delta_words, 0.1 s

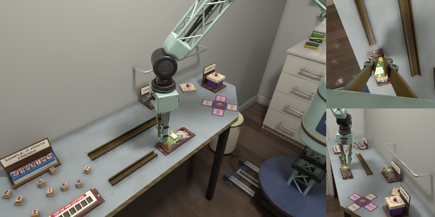R 4 663 709, 0 100 0, -32 0 95, 21. Camera 726, 1 59 81, 100 -1 0

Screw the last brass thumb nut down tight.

R right 0 ccw 21 close 1
